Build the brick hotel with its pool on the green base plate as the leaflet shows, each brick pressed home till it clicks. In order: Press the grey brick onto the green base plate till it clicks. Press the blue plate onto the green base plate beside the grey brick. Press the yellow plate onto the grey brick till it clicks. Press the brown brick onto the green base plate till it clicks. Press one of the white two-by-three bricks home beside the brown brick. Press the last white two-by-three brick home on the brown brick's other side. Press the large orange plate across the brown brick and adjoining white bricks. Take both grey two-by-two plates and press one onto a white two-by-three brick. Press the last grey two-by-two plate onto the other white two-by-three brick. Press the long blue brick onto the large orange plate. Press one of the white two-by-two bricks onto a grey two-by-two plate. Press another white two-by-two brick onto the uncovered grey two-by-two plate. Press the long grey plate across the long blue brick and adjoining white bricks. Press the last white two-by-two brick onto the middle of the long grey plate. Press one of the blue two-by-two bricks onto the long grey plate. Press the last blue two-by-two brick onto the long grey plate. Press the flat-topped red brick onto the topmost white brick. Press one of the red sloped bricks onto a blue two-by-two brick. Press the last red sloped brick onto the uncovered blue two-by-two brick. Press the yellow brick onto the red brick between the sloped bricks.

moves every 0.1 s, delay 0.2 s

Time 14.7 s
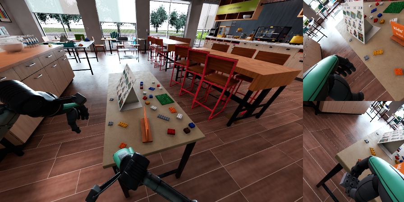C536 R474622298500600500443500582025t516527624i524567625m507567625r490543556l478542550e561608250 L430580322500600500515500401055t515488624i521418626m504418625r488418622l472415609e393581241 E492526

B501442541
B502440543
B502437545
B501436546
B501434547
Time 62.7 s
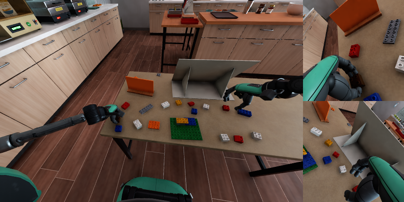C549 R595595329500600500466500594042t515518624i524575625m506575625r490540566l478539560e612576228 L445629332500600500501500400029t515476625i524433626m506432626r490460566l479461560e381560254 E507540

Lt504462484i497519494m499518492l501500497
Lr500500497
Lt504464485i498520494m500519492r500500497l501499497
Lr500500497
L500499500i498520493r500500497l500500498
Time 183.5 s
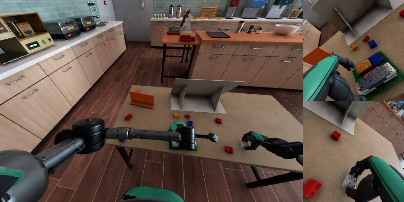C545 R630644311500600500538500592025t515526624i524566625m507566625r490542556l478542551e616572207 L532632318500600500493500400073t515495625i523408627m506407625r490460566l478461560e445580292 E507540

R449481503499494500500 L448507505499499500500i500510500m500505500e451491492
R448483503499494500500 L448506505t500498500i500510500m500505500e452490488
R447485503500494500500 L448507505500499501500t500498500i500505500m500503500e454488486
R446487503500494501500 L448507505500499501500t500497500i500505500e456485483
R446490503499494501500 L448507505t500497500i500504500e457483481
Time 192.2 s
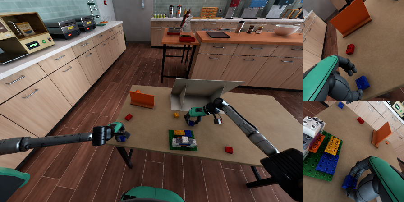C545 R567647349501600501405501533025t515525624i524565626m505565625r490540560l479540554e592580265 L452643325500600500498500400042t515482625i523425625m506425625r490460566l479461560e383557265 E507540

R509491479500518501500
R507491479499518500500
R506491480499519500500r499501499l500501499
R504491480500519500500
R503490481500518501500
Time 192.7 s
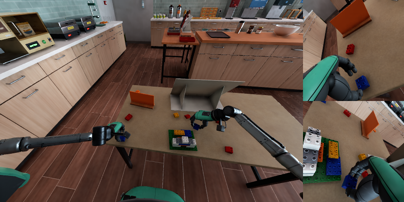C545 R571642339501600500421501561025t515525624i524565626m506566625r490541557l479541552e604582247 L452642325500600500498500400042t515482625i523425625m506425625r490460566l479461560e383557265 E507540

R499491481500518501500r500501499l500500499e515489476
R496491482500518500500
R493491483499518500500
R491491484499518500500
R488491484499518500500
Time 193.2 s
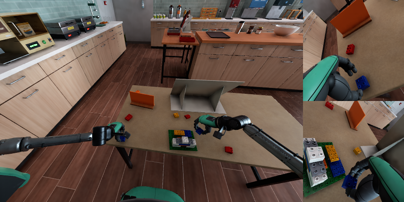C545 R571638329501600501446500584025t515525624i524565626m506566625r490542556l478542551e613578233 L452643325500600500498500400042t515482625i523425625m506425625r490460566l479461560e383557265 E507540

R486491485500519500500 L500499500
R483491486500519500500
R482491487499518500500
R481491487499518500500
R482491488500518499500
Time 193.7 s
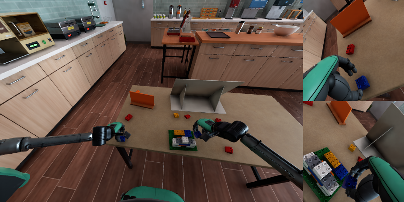C545 R564633322501600500477500597025t515525624i524565626m506566625r490542556l478542551e613579225 L452643325500600500498500400042t515482625i523425625m506425625r490460566l479461560e383557265 E507540

R483496488500517499500
R486501490499514500500
R492508494499508500500
R497512498
R499510500
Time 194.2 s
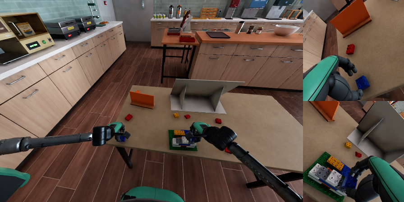C545 R556631316501600499506500600025t515525624i524565626m506566625r490542556l478542551e605588222 L452643325500600500498500400042t515482625i523425625m506425625r490460566l479461560e383557265 E507540

hold
hold
hold
R498503500501502500500
R496506501501503500500
R496506500
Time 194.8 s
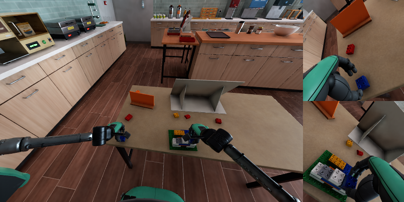C545 R556634316502600499507501600025t515525624i524565626m506566625r490542556l478542551e603589222 L452643325500600500498500400042t515482625i523425625m506425625r490460566l479461560e383557265 E507540

R498504500500501500500
R500503500
hold
hold
R500504500t506539483r500501500
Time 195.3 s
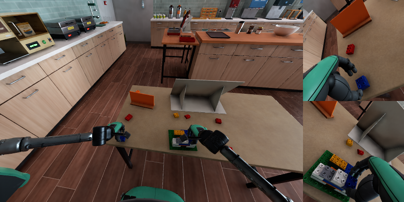C545 R555636316502600500510500600025t515525624i524565626m506566625r490542556l478542551e601591221 L452643325500600500498500400042t515482625i523425625m506425625r490460566l479461560e383557265 E507540

R501507500
R501510499
R501510499499500499500
R501509499
hold
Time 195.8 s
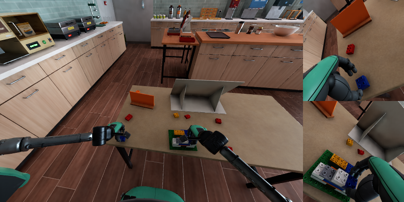C545 R555637316502600500510499600025t515525624i524565626m506566625r490543556l478542551e601591221 L452643326500600500498500400042t515482625i523425625m506425625r490460566l479461560e383557266 E507540

Rt504539483
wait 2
R501504499t502521494i498489497m500491497 L501510502
R501499499t501500500i500500501m500499500 L501520503500499500500t500497500i500502500m500503500
R501499499t500499500i500501500m500501500 L501522502t500494500i500504500m500505500
Rt500499500i500501500m500501500 L500516501i500504500m500505500
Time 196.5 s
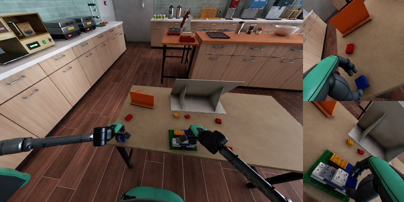C545 R555637316502600500510500600026t515525624i524565626m507566625r490543556l478542551e601591222 L452645326500600500498500400042t515482625i524425625m506425625r490460566l479461560e383557266 E507540

Rt500499499i500502499m500502499 L500508500t500495500i500504500m500505500
Rt500498500i500502500m500502500 Lt500495500i500504500m500505500
Rt500494500i500508499m500508500r500498503l500499503 L500500500t500495500i500504500m500505500
R500498501t500496500i500506499m500507500r500497504 Lt499500500i500504501m500500499
R500491501t500499500m500504500r500498507l501498506 Lt500492498i500502499m500504498
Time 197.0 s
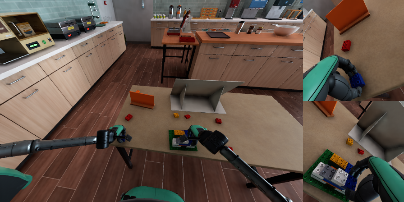C545 R555637316502600499510500600032t515521624i524569626m507569625r490543556l478542551e601591221 L452651326500600500499500400029t516475625i524431625m506432626r490460566l479461560e385561267 E507540

R500483500l501499503 Lt502477493i499509498m500511496r500500497l500500498
R500478500m500499500r500500504 Lt504464485i498515494m499517493l500500497
R500477500t500501500r500500502l500500502 Lt504461483i498518494m499519492r500500497l501500497
R500480500r500500502e505496507 Li498519494m499520492r500500497l501499497
R500486500r500500502 Lt504463484r500500497e500497503
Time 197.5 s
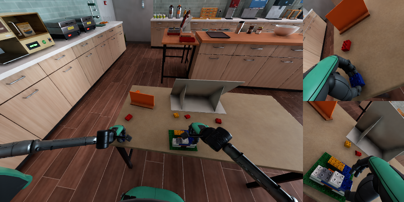C545 R555630316502600499510500600040t515519624i524574625m507574625r490540564l479540556e602590222 L452651326500600500499500400025t516473624i523432625m506432625r490460564l479461558e385561267 E507540

R500493500l500500502 Lr500500497l500500498
R500497500 Lr500500497l500500498
hold
Lr500499497l500499498
R502501502t500499500i499501500m500501500 L502499499
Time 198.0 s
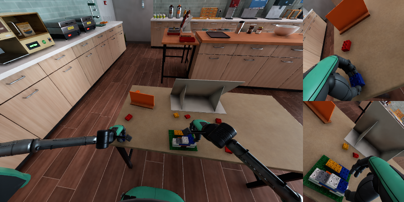C545 R555625316502600499510500599040t515520624i524574625m507574625r490540566l478539559e603589224 L452651326500600500499500400025t516473624i524432625m506432625r491460559l479461554e385560267 E507540

R515504511500501501500 L508491499
R531508520500503501500 L518483498r499499499l500499499
R542511527500504500500 L535482497
R546513530500504500500 L549485495500501500500
R547514531501504501500 L555487494r500499499l500499499
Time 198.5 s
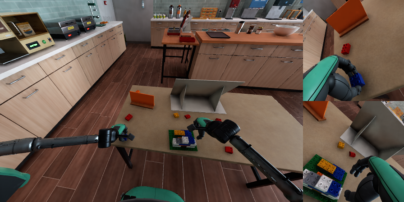C545 R563627321502600499512501599041t515519624i523575625m507575625r490540566l478540559e605588225 L457647326500600500499500400025t516473624i524432625m506432625r490459557l479459552e386561268 E507540

R548513531501504501500 L555487495e533520526
R548513530501504500500 L555487494500501500500e538518527
R548513531501504500500 L555487494e541518524
R548513531501504500500 L556487494e544517521
R547513531501504500500 L556487494e547516519
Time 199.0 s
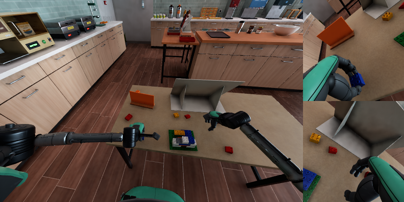C545 R588634337500600499519501598041t515519624i523575625m507575625r490540566l478540559e607585231 L486640322500600500497500400025t516473624i524432625m506433625r490458556l478458551e401570280 E507540

R547513530501504499500 L555487494501501500500e549513517
R545512529501504499500 L555487494e550510514
R538510525501504500500 L555487494e552507511
R530508520 L554487494e553505508
R517505511501501499500 L550491494500501500500e549504505
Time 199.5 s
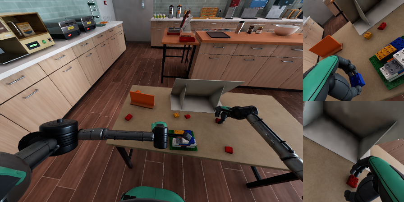C545 R612641353500600499526501597041t515519624i523575625m507575625r490540566l478540559e604584244 L515633320500600501496501400025t516473624i524432625m506433625r490458556l478458551e425578290 E507540

L543496495e542503501
L526506497e526503498
L510512498
L500510499
hold
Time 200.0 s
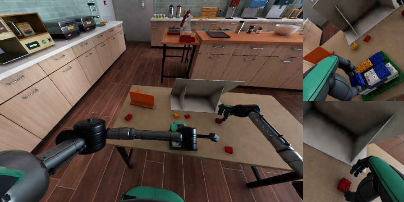C545 R618643357500600500527500596041t515519624i523575625m507575625r490540566l478540559e602582250 L535632318499600500496500400025t516473624i524432625m506433625r490458556l478458551e448580292 E507540

hold
L500500500
L501501500
L503503499500501500500
L505505498500503501500
L505505498
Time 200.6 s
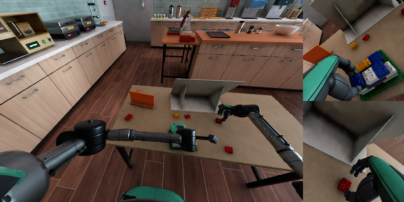C545 R618643357500600500527500596041t515519624i523575625m507575625r490540566l478540559e602582250 L535634317500600501496501400025t516473624i524432625m506433625r490458556l478458551e448581291 E507540

L502503499
L500502499
hold
hold
L500504500
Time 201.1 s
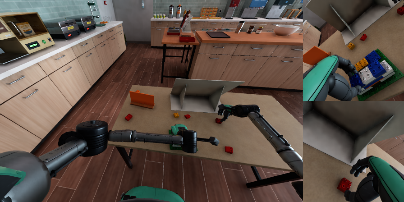C545 R618643357500600500527500596041t515519624i523575625m507575625r490540566l478540559e602582250 L537636317499600501493501400025t516473624i524432625m506433625r490458556l478458551e450581290 E507540

L500508500
L499510499
L499511500499500501500
hold
hold
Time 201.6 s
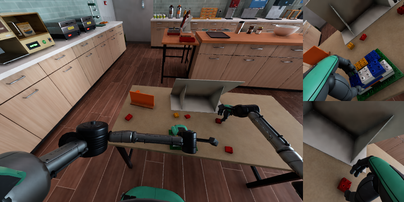C545 R618642357500600500527500596041t515519624i523575625m507575625r490540566l478540559e602582250 L537637317499600501493501400025t516473624i524432625m506433625r490458556l478458551e450581290 E507540

hold
R501511500500501500500 L499504499t502480494i499509498m500510497
R501520500t500503500i500499500m500498500 L499500499t501500500i500500501m500501500
R501522500t500505500i500496500m500495500 L499499500t500501500i500499500m500499500
R500516500 Lt500502500i500499500m500499500
R500508499t500504500i500496500m500496500 Li500498499m500498499
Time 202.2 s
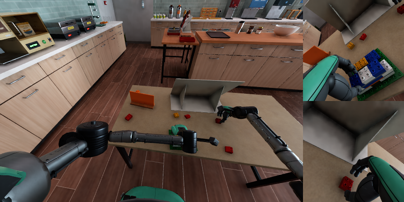C545 R618647357500600500528500596041t515519624i523575625m507575625r490540566l478540559e601583251 L537637317499600501493500400027t516473624i524431626m506432625r490458556l478458551e450581290 E507540

Rt500503500i500497500m500496500 Lt500502500i500498500m500498500
R500500500t500503500i500497500m500496500 Lt499507500i500494500m500494500r500500503l501502502
Rt499500500i500497500m500495500 L500498500t499505500i500495500m500495500r500501504l500501502
Rt500499500i500497500m500501500 L500492500i500498500m500498500r500502508l501502506
Rt500507499i500499500m499497499 L500484500r500501506l500500504
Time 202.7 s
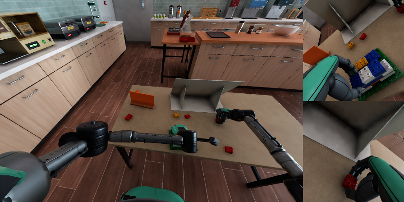C545 R618651356500600500528500596030t515524624i523569625m507569625r490540566l478540559e599584251 L537637317498600500493500400034t516478625i524428625m506428625r490458557l478458551e450581290 E507540

Rt502523494i499493498m499491496r500500498l501500498 L500478500l500501502e500492507
Rt504536486i498486495m499484493r500500497 L500476500t500499500r500500502l500500502e500491507
Rt504537484i498482494m499481492l501501497 L500480500r500500502e501493505
Ri498481494m499480492r500500497 L500486500
Rr500500497l500500498 L500493500r500500501l500500502
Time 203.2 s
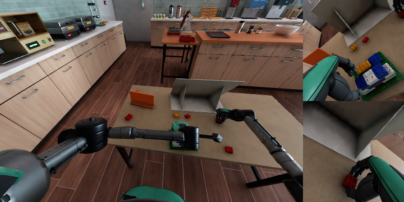C545 R618651356500600500528500596026t516527624i523568625m506568625r490540564l479540558e599584251 L537628317499600500493500400040t515481624i524426625m506426625r490460564l478460556e450579292 E507540

Rl500500498 L500497500
Rr500500497l500500498
Ll501501501
R499498499r500501497l500501498 L498500500500501500500
R495487498 L485500502500505500500
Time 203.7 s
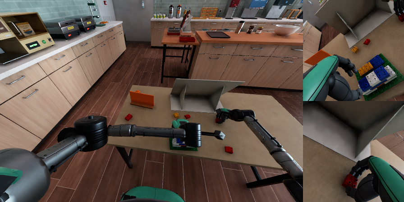C545 R618651357500600500528500596025t516528624i523568625m505567625r490540560l479540554e599584251 L537625317499600500493500400039t515480624i524426625m506426625r490460566l478460560e450578293 E507540

R489476494 L470500504500509500500
R476470486500498500500t502535485r500501498l500501498 L457500505500512500500
R462470479500496500500 L451500505500514500500e440487499
R455472475499496500500 L449500506500515500500e437482495
R454473474499496500500r499501499 L449500506500515500500e438479489
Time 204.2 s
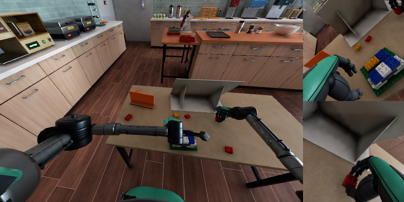C545 R611642353500600501527499596025t516528624i522568625m505567625r490542557l478542552e603584246 L524625318498600501479500402039t515480624i524426625m506426625r490460566l479461560e436576293 E507540

R454475473499496501500 L450499507500515500500
R453477473499495501500 L450500506499515500500
R452481472499495500500 L451500506499515499500
R450485472499495500500 L454500506500514499500
R449491471498495500500e498504492 L462499505500511500500
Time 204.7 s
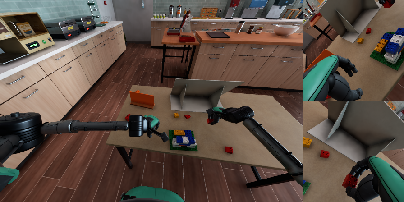C545 R587628339501600501519499598025t515528624i522568625m505567625r490542556l478542551e607584234 L497625322498600501453500412039t515480624i524426625m506426625r490460566l479461560e405566287 E507540

R449495471498495501500e495506494 L472500504500508500500
R449498471499495501500e492509494 L485500502500505500500
R449501471499495500500e488512495
R453503473499496500500e486512496
R459505477499497500500e486511497
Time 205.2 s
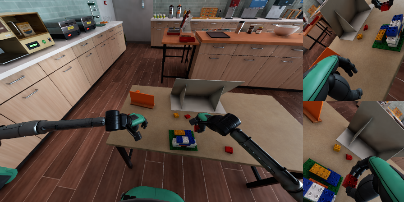C545 R561624324501600500511500599025t515528624i522568625m505567625r490542556l478542551e605587229 L482625324499600502440501420039t515480624i524426625m506426625r490460566l479461560e389556276 E507540

R474509485500497500500e491508497
R488513493
R497510498
hold
hold
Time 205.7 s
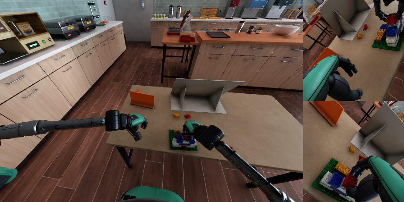C545 R547629316502600500507500600025t515528624i522568625m505567625r490542556l478542551e600592227 L482625323499600502440501420039t515480624i524426625m506426625r490460566l479461560e390556276 E507540

hold
Rt501535485r500501500
hold
R501501500501498501500
R501502499501496501500
R501503498501496501500
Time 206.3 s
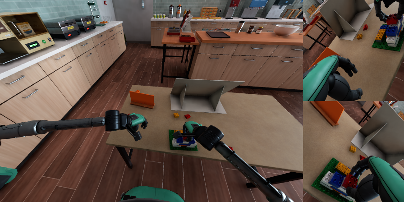C545 R547629316501600500506500600025t514528624i522568625m505568625r490543556l478542551e599592226 L482625324499600502440501420039t515480624i524426625m506426625r490460566l479461560e389556276 E507540

R501503498501497501500
R501504499
R500503500
R500502500
hold
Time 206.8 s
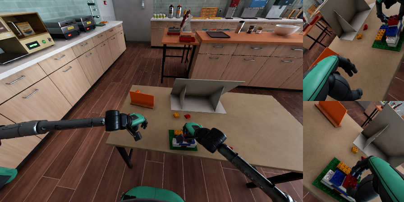C545 R547631315500600501501499600025t514528624i522568625m505568625r490543556l478542551e601591224 L482625324499600502440501420039t515480624i524426625m506426625r490460566l479461560e389556276 E507540

hold
R500505500500501499500
R500508500
R500510499499501499500
R500511499
R501510499
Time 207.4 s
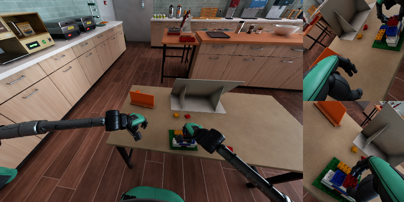C545 R547632316501600502502498600025t514528624i522568625m505567625r490543556l478542551e601591225 L482625324499600502440501420039t515480624i524426625m506426625r490460566l479461560e390556277 E507540

Rt505536484m500481492
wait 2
R501504499t502519494i500491498m500490497
R501499499t499500500i500500501m500499500
R500499499t499499500i500501500m500501500
Rt499499500i499501500m500501500
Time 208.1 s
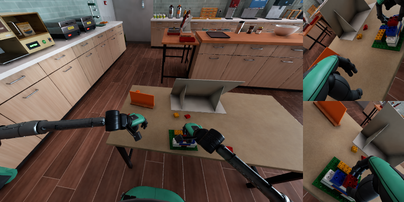C545 R547632316501600502503498600026t514527624i523568625m505568625r490543556l478542551e601591224 L482625324499600502440501420039t515480624i524426625m506426625r490460566l479461560e390556277 E507540

Rt500499500i500502500m500502500 L500499500
Rt500498500i500502500m500502500
Rt500493500i501506500m500505500r500498504l501498502
Rt501495500i501506500m501505500r500499503l500499503
Ri501503500m501502500r500498507l501498506
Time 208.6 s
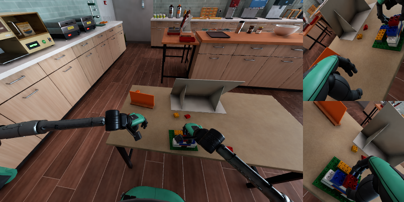C545 R547632315501600501503499600032t514524624i522571625m505571625r490543556l478542551e601591224 L482625324499600502440501420039t515480624i524426625m506426625r490460566l479461560e389556277 E507540

Rt501500500i501499500l500499504
R501497500t500499500i500499500m500501500r500500504
R502487501500498500500m500501500r500500502l500500502
R504478502500496500500r500500502
R509483503500490500500
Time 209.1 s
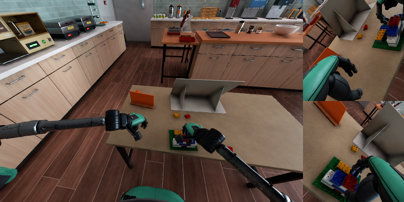C545 R547631315501600501503499600040t515519624i524575625m506575625r490541563l478540557e601591224 L482625324499600502440501420039t515480624i524426625m506426625r490460566l479461560e389556276 E507540

R514494504500484500500r500500502l500500501
R517501505500482500500r500499501
R518503505500481500500
R518505505500481500500l501500501
R517505505500481501500
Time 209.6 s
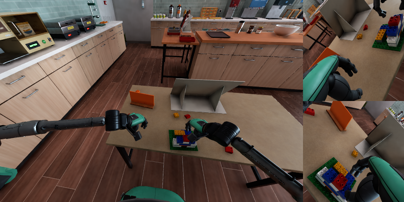C545 R554626317502600501475499597041t515519624i523575625m506575625r490540566l478540559e611582225 L482625324499600502440501420039t515480624i524426625m506426625r490460566l479461560e389556276 E507540

R517504505500481501500l501499501
R518504505500481500500
R518504505500481500500
R518504505501481501500
R517504505501481501500
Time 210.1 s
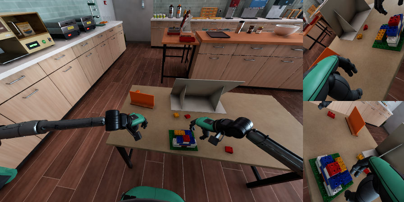C545 R563629320501600501443500582041t515519624i523575625m506575625r490540566l479539560e618572227 L482625324499600502440501420039t515480624i524426625m506426625r490460566l479461560e389556276 E507540

R517505505500481500500
R516505504500481500500
R516504503500481500500
R517504502500481500500
R517504501500481499500
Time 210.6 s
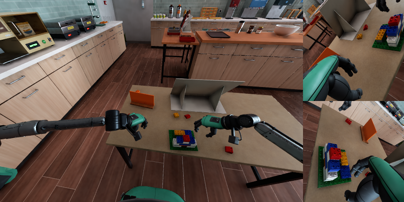C545 R570631322500600501420499561041t515519624i523575625m506575625r490540566l479539560e618570230 L482625324499600502440501420039t515480624i524426625m506426625r490460566l479461560e389556276 E507540

R516505500500481499500
R516505500500481500500
R516505499500481500500
R516504498500480499500
R515504498500480499500
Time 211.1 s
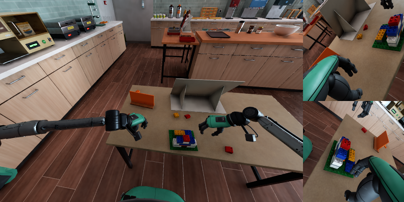C545 R579633322499600501405499530041t515519624i523575625m506575625r490540566l479539560e616572236 L482625324499600502440501420039t515480624i524426625m506426625r490460566l479461560e389556276 E507540

R515504497500481500500
R515505496499481500500
R516505496499481499500
R516505495500481499500
R516504494500481499500
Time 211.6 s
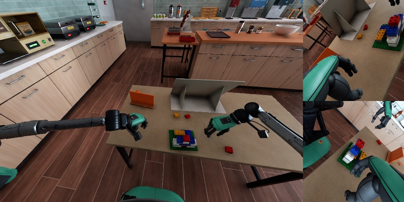C545 R587636321499600501400499495041t515519624i523575625m506575625r490540566l479539560e613573243 L482625324499600502440501420039t515480624i524426625m506426625r490460566l479461560e389556276 E507540

R515504493500481499500
R515504493500481499500
R515504492500481500500
R514505491499481500500
R515505491499480499500
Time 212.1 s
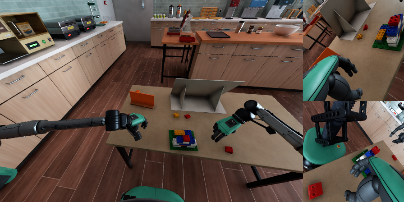C545 R596638317499600501409500458041t515519624i523575625m506575625r490540566l479539560e610572251 L482625324499600502440501420039t515480624i524426625m506426625r490460566l479461560e389556276 E507540

R515504490500480499500
R515504490500481499500
R515504491500481499500
R514504491500481500500
R514504491499481500500
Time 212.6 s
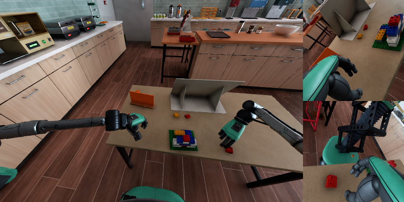C545 R603641312500600501427500431041t515519624i523575625m506575625r490540566l479539560e609572253 L482625324499600502440501420039t515480624i524426625m506426625r490460566l479461560e389556276 E507540

R515505491499481499500
R514504492500482499500
R511503492500485500500
R508502494500489500500
R505501497500494500500
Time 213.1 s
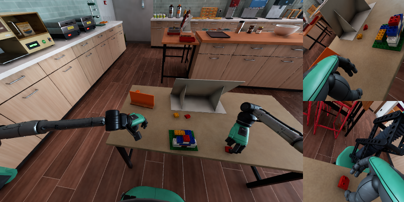C545 R610643308500600500454500411041t515519624i523575625m506575625r490540566l479539560e609570255 L482625324499600502440501420039t515480624i524426625m506426625r490460566l479461560e389556276 E507540

hold
hold
hold
R497510499500500499500
R494519499t500502500i500497500m500497500
R495521499t500504500i500495500m500495500
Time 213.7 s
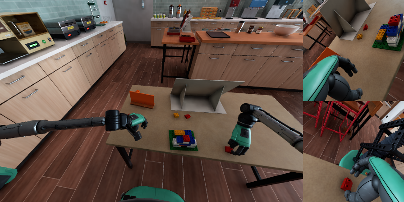C545 R612643307499600500461500408041t515519624i523575625m506575625r490540566l479539560e610570254 L482625324499600502440501420039t515480624i524426625m506426625r490460566l479461560e389556276 E507540

R498516501t500504500m500495500
R500509500t500504500i500495500m500495500
Rt500503500i500495500m500495500
Rt500503500i500495500m500495500
R500500500t500499500i500495500m500494500
